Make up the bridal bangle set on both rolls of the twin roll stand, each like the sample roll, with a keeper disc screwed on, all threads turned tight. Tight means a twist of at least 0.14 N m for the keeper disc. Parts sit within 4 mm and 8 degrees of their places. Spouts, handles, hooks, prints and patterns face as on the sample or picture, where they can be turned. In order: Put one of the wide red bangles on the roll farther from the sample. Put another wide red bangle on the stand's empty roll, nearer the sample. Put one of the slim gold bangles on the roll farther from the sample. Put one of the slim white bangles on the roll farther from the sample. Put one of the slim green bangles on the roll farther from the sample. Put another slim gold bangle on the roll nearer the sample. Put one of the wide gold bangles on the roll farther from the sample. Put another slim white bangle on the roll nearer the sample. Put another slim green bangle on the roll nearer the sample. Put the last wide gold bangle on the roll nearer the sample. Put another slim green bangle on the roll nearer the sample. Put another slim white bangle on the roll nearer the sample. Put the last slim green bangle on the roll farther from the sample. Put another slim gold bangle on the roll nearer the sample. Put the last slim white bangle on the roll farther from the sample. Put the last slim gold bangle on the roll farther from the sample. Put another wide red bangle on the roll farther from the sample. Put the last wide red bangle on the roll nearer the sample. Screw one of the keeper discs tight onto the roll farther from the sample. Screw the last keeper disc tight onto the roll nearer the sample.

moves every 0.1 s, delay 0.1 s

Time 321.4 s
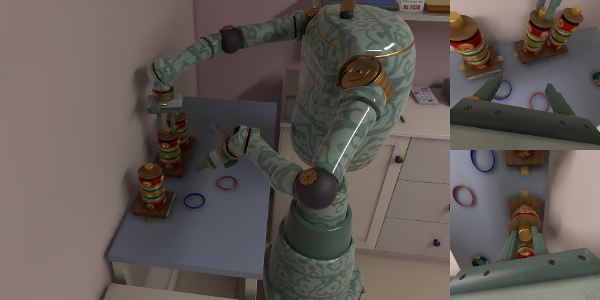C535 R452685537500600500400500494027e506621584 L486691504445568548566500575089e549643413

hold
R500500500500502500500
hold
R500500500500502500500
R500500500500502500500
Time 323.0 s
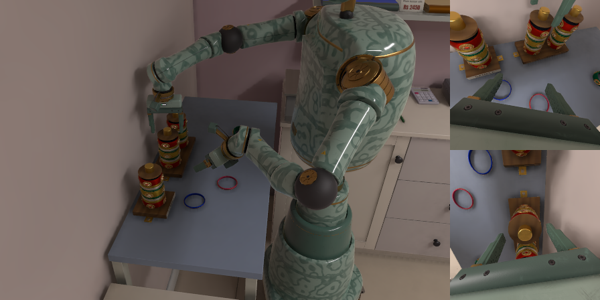C535 R452685537500600500400500498085e506621585 L485691504445568548566500575089e549643413

R501504500500488500500
R501507500500482500500
R500508500500480500500
R500507501500480500500e501502499
R500504501500480500500
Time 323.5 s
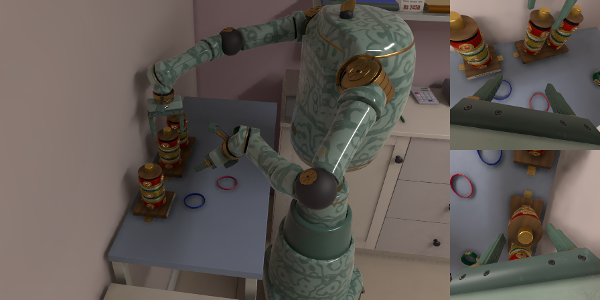C535 R452688537500600500403500475085e506624584 L485691504445568548566500575089e549643413

R500502500500485501500
R501501500500493500500
hold
hold
hold
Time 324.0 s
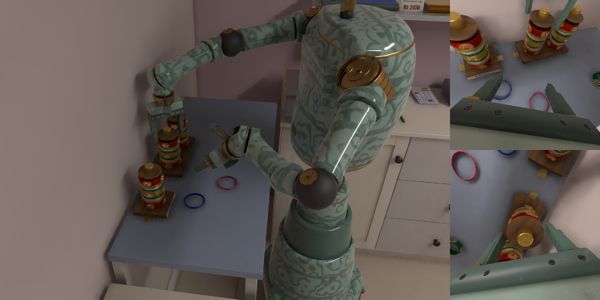C535 R452689537500600500411500455085e507624584 L485691504445568548566500575089e549643413

R500499500500500501481
hold
hold
hold
R501499500500505500500
R501499500500513500494
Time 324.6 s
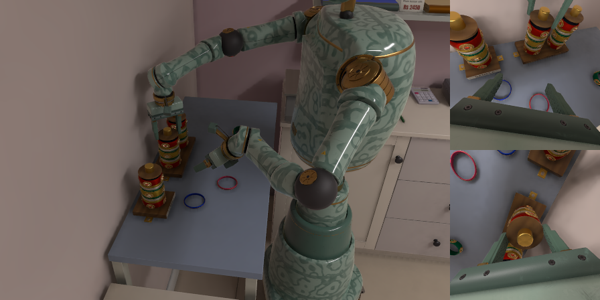C535 R452689537500600500411500455070e507624584 L486691504445568548566500575089e549643413

R500500500500518500500
R500500501500518500500
R501499500500496500500
R501499500
R501499499500495500500
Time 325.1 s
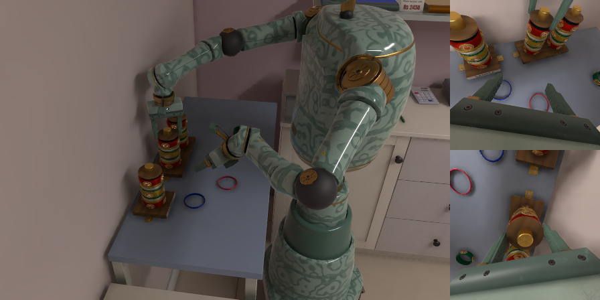C535 R452689537500600500405500470071e507624584 L485691504445568548566500575089e549643413

hold
hold
R501499500500500500515
R501498500
R501492500
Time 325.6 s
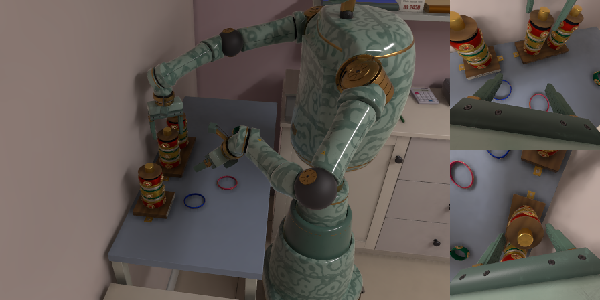C535 R452689537500600500406500466083e507624584 L485691504445568548566500575089e549643414

R503484501
R507475502500498500500
R513469503500495500500
R523470505500490500500
R532476508500484500500
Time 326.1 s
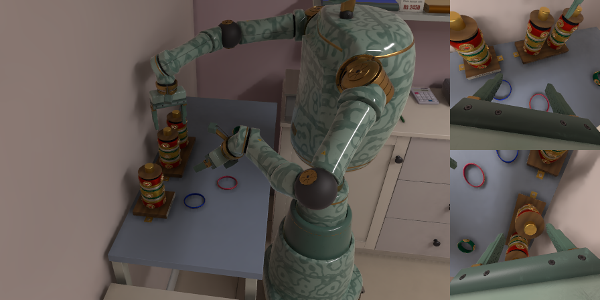C535 R456678537499600500408499461085e505619589 L485691504445568548566500575089e549643413

R536485509500482500500
R536492509500481499500
R536498508500481499500
R535500507501482499500
R536502508501482499500
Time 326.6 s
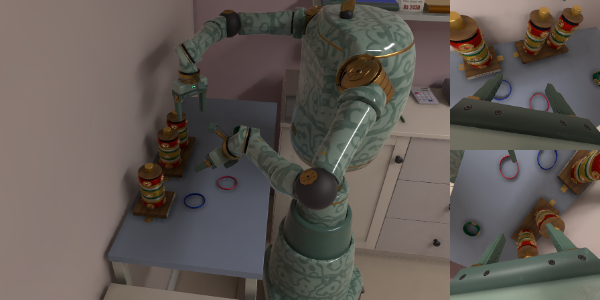C535 R475672541499600499426499433085e506615606 L485691504445568548566500575089e549643413

R536504508500482499500
R533507508500484499500
R528509507500487499500
R521509504501491499500
R514508502501495499500
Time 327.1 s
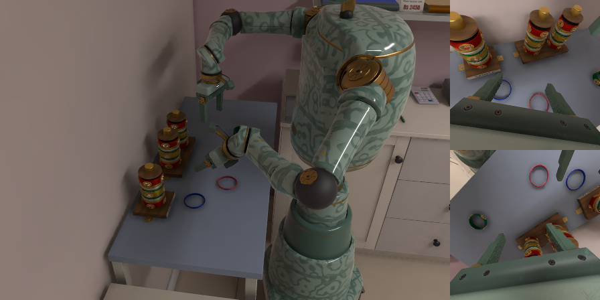C535 R492675545499600499447499415085e508617615 L486691504445568548566500575089e549643413

R507505501
hold
hold
hold
R501499500
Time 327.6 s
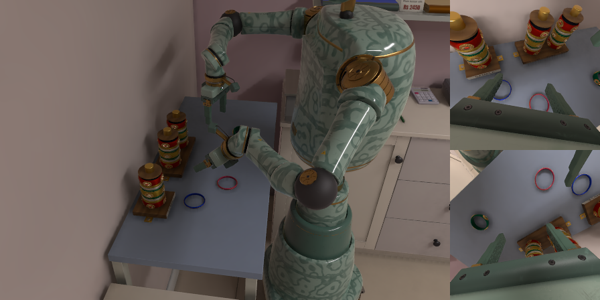C535 R494677545500600500450500414085e509618616 L486691504445568548566500575089e549643413

hold
hold
hold
hold
hold
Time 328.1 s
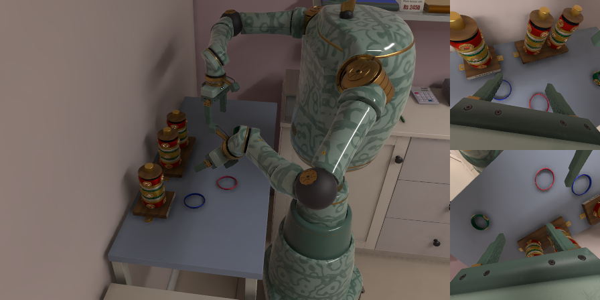C535 R494677545500600500450500414085e509618616 L486691504445568548566500575089e549643413

done
